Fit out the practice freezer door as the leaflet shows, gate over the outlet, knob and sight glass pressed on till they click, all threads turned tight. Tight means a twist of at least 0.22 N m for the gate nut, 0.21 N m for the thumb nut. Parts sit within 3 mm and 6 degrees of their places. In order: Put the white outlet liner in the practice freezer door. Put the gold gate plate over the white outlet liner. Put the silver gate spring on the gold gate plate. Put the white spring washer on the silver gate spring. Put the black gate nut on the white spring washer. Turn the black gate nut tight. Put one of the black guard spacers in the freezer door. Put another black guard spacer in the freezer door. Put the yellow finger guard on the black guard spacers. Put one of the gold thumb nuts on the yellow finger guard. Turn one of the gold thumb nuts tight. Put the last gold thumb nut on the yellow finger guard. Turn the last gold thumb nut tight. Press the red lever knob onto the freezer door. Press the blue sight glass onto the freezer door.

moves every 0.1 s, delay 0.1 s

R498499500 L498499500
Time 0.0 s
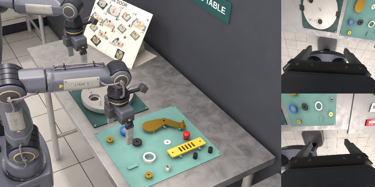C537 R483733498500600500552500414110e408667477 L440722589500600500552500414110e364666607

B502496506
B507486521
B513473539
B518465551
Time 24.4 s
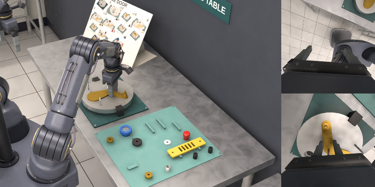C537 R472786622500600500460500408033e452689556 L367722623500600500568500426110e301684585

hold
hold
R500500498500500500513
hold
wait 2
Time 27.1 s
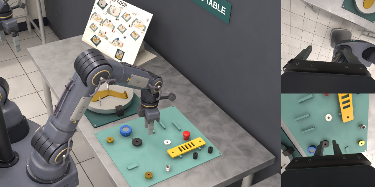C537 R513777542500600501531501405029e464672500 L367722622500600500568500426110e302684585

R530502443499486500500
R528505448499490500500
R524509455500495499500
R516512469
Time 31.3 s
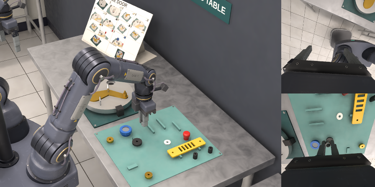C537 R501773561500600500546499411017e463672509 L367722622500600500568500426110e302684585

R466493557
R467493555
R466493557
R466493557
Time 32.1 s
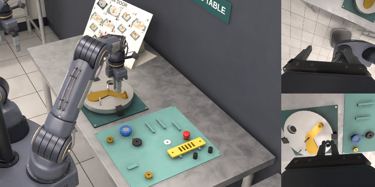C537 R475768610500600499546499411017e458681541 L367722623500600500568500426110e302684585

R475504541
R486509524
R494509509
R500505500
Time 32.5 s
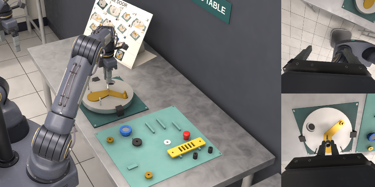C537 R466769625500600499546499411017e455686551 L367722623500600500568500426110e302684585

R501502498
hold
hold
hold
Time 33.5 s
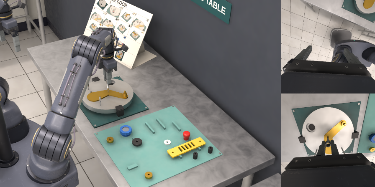C537 R467771625500600500546500411017e455686552 L367722623500600500568500426110e302684585

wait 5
R500501499
R500504499
R500507499
R500509499
R499513498
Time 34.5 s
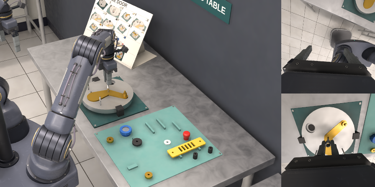C537 R467773625500600500546500411017e455687552 L367722623500600500568500426110e302684585

R500517498
R500519498
R500518499
R499514499
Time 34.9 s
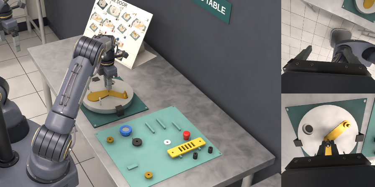C537 R466781625500600500546500411017e456689554 L367722623500600500568500426110e302684585

R500509499
hold
hold
R500500499
hold
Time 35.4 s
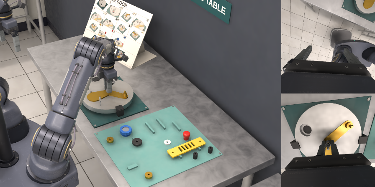C537 R466784625500600500546500411017e456690555 L367722623500600500568500426110e302684585

R500500499500500500513
hold
hold
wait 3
R500498498
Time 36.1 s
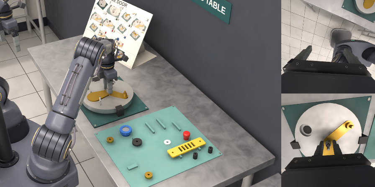C537 R466784625500600500546500411030e456690555 L367722623500600500568500426110e302684585

R500491498
R500483499500500500510
R500473499
R501468497
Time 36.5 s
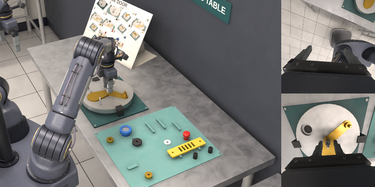C537 R467781625500600500546500411040e456689554 L367722623500600500568500426110e302684585

R510475487
R520486476
R532498464
R538504456
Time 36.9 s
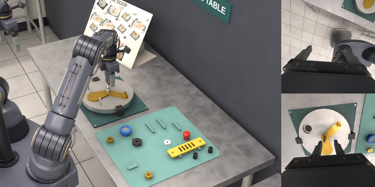C537 R470771620500600500546500411040e457685548 L367722623500600500568500426110e302684585

R541507453
R541508453
R542508452
R542508452
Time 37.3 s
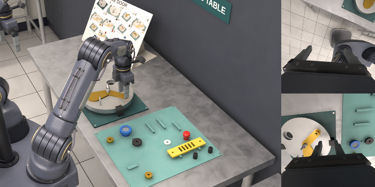C537 R487774601500600500546500411040e463680535 L367722623500600500568500426110e302684585

R542508451
R542508451
R542508452
R542507452
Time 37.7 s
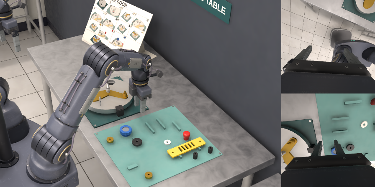C537 R504777581500600500546500411040e469679523 L367722623500600500568500426110e302684585

R542508452
R540508453
R536511458
R529514466
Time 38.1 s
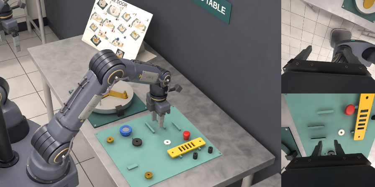C537 R523781558500600500546500411040e476681512 L367722622500600500568500426110e302684585

R518515479
R507512491
R501507498
hold
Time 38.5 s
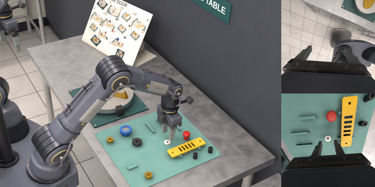C537 R529787551500600500546500411040e479683512 L367722622500600500568500426110e302684585

hold
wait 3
R498499500
hold
hold
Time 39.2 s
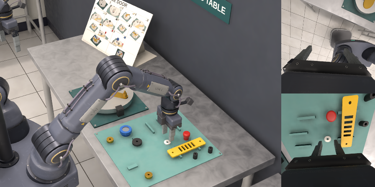C537 R529787551500600500546500411040e479683512 L367722622500600500568500426110e302684585

hold
R499504500
R499509500
R499515500
R499518500
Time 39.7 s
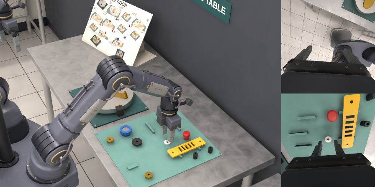C537 R529789551500600500546500411040e480684512 L367722622500600500568500426110e302684585

R499516500
R499511500
R499505500
R499501499500500500480
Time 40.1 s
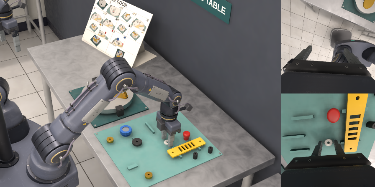C537 R529796552500600500546500411040e482687514 L367722622500600500568500426110e302684585

hold
hold
hold
hold
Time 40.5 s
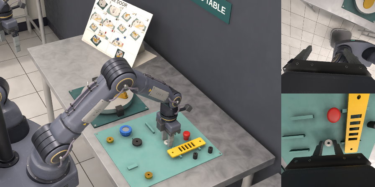C537 R529796552500600500546500411027e482687515 L367722622500600500568500426110e302684585

hold
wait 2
R499491500
R498481501
R493469507
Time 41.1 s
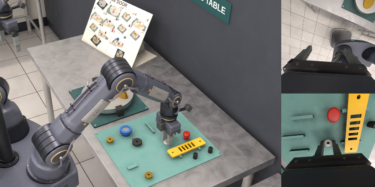C537 R529795552500600499546500411027e482686514 L367722622500600500568500426110e302684585

R486462514
R476464526
R467472535
R460481543
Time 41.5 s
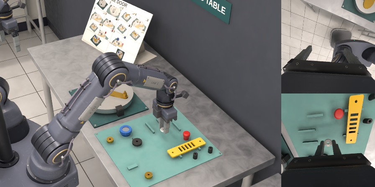C537 R524781558500600500546500411027e475680513 L367722622500600500568500426110e302684585

R458487545
R456490548e490499520
R456491548
R457492547
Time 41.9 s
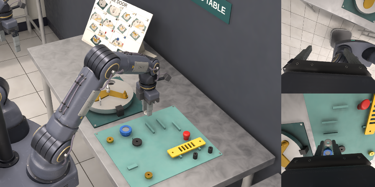C537 R507775578500600499546499411027e469678521 L367722623500600500568500426110e302684585

R456491548
R456491547
R455491548
R455491548
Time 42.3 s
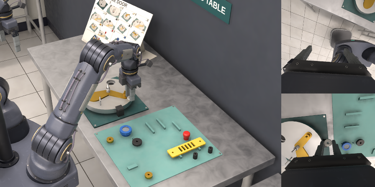C537 R489772598500600499546499411027e464679532 L367722623500600500568500426110e302684585

R456491547
R460495543
R467501535
R478507522
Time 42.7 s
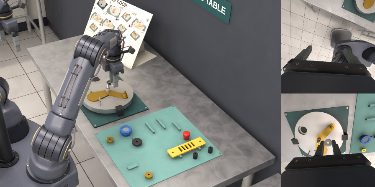C537 R470769620500600499546499411027e456685549 L367722623500600500568500426110e302684585

R490510510
hold
R501502499
R501500498501500500500
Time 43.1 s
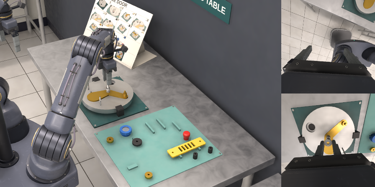C537 R466772625500600499546499411027e455687552 L367722623500600500568500426110e302684585

hold
hold
R500499499
hold
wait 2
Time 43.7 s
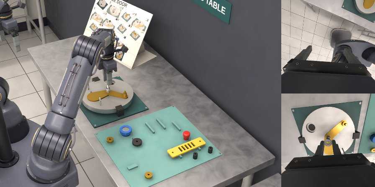C537 R466772625500600500546500411027e455687552 L367722623500600500568500426110e302684585

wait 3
R500500498
R500502497
R500504497
R500505498
R500505499
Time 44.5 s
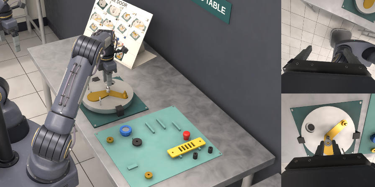C537 R466773625500600500546500411027e455687552 L367722623500600500568500426110e302684585

R500505499
R500505499
R500504498
R500504498
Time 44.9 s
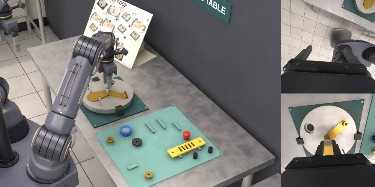C537 R466776625500600500546500411027e455688553 L367722623500600500568500426110e302684585

R500504499
R500504499
R500504499
R500504499
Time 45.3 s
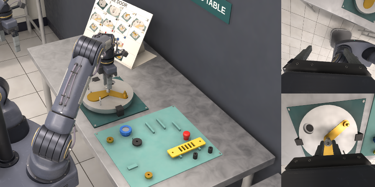C537 R466778625500600500546500411027e455688553 L367722623500600500568500426110e302684585

R500504499
R500504498
hold
hold
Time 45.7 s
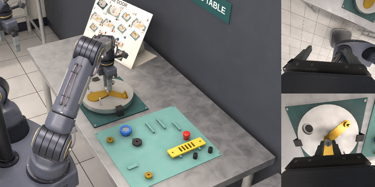C537 R466780625500600500546500411027e455689554 L367722623500600500568500426110e302684585

R500500499500500500504
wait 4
R500500498500500500513
hold
hold
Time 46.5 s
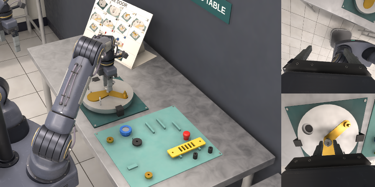C537 R466780625500600500546500411040e456689554 L367722623500600500568500426110e302684585

R499499499
R499496499500499500511
R500489499500498500500
R502480495500497500500
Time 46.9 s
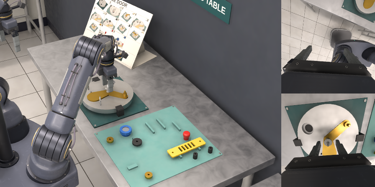C537 R466778625500600500547500412051e455688554 L367722623500600500568500426110e302684585

R505472487500493500500
R510473476500489500500
R517485462500486500500
R523496450500484500500
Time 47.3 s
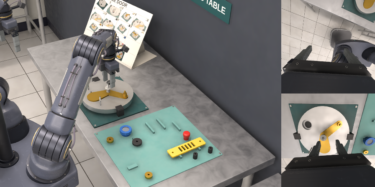C537 R470769616500600500559500420051e457682544 L367722623500600500568500426110e302684585

R526504443500483500500
R527508441500483500500
R527510439500482500500
R527510440500482500500
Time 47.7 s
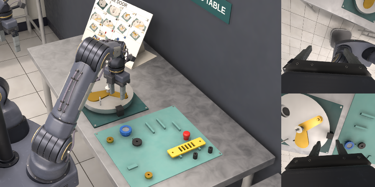C537 R479771595500600500575500434051e462677529 L367722623500600500568500426110e302684585

R526510440500482500500
R526510441499482500500
R526510441499482500500
R525511444500484500500
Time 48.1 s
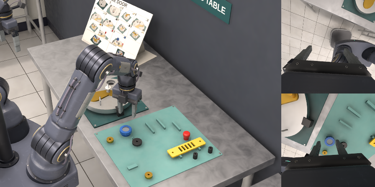C537 R491777567500600500591500459051e465673508 L367722622500600500568500426110e302684585

R523514449500488500500
R517516462499493500500
R509515479
R503511492
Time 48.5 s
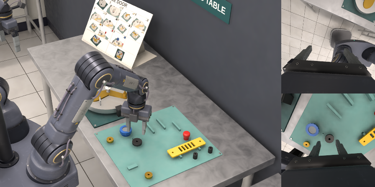C537 R498782551500600500596500471051e465673501 L367722622500600500568500426110e302684585

R500505498
hold
hold
R499505499500498500500
R499512499501496500500
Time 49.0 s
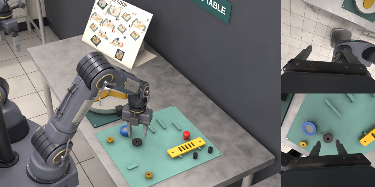C537 R498784550500600500596500471051e466674501 L367722622500600500568500426110e302684585

R499519499501495500500
R500522499500495500500
R500520499
R500513500500499500481
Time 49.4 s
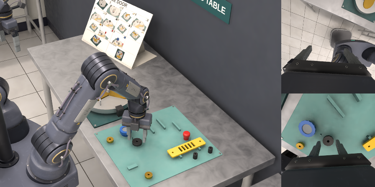C537 R498792550500600500597500477051e470676504 L367722622500600500568500426110e302684585

R499506500
hold
hold
hold
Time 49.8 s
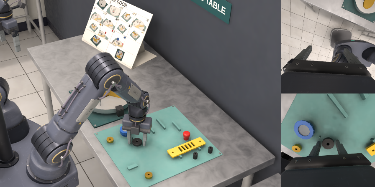C537 R498795550499600500598501478044e472677506 L367722622500600500568500426110e302684585

hold
hold
hold
R500490499500499499500
R499480500500494499500
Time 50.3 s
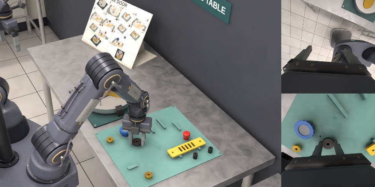C537 R498795550499600500598500478038e471677505 L367722622500600500568500426110e302684585

R496469507500477500500
R492463515500458500500
R487465528500446500500
R482474539500443500500
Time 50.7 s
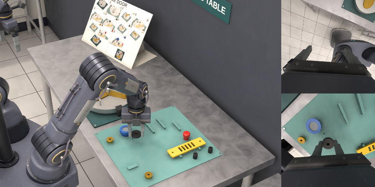C537 R496782554500600500598500519038e467674501 L367722622500600500568500426110e302684585

R479484547500442500500
R477489549500441500500
R477490549500442500500
R478491548500442500500
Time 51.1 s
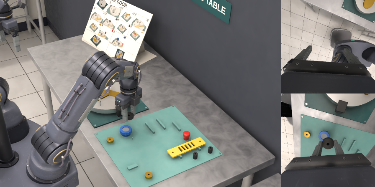C537 R488775574500600500551500586038e472678510 L367722622500600500568500426110e302684585

R478491547501442500500
R477491548501441500500
R477490548500443500500
R477490549500442500500
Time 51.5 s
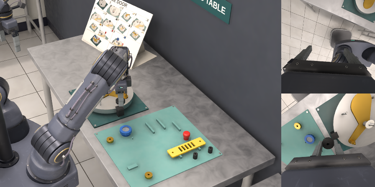C537 R479772595500600500470500595038e477685524 L367722622500600500568500426110e302684585

R478490548501442500500
R478491547501444500500
R479496544500459500500
R481501539500475500500
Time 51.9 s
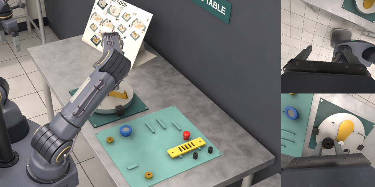C537 R472768613500600500414500551038e478692537 L367722623500600500568500426110e302684585

R488506525501489500500
R494508511
R499506501
hold
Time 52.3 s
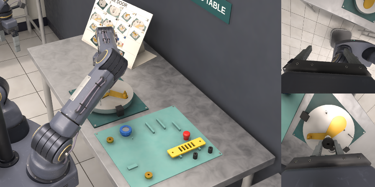C537 R466770625500600500404500530038e475699548 L367722623500600500568500426110e302684585

hold
hold
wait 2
R501500499
hold
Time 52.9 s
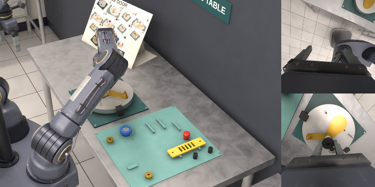C537 R466771625500600500405500530038e476699548 L367722623500600500568500426110e302684585

R501499498
hold
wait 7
R500501499
R500503500
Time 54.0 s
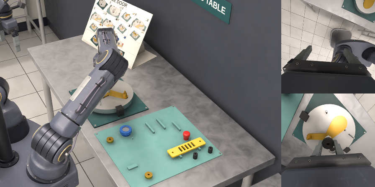C537 R467771625500600500405500530038e476699548 L367722623500600500568500426110e302684585

R500504500e503506503
R500504500
R500505499
R499505499
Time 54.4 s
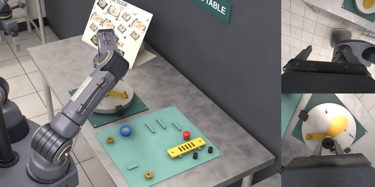C537 R467773625500600500405500530038e477701549 L367722623500600500568500426110e302684585

R500505499
R500504499
R500504498
R500504498
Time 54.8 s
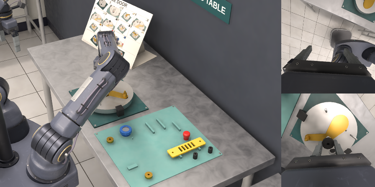C537 R467775625500600500405500530038e477701549 L367722623500600500568500426110e302684585

R500504499
hold
hold
hold
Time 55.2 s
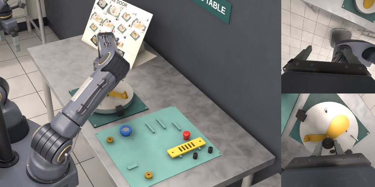C537 R467776625500600500405500530038e477702549 L367722623500600500568500426110e302684585

R500499499
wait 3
R500500499500525500507
R501501499500550500500
R501501499500561500500
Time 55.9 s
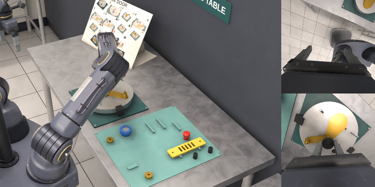C537 R467776625500600500414500551038e476701549 L367722623500600500568500426110e302684585

R501501498500562500500
R501501498500562500500
R500501498500561500500
R500501498500562500500
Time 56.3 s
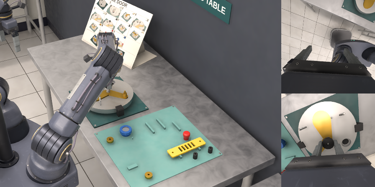C537 R467776625500600500486500599038e472697550 L367722623500600500568500426110e302684585

R500501498500562500500
R500501498500562500500
R500501498500562500500
R500501498500563500500
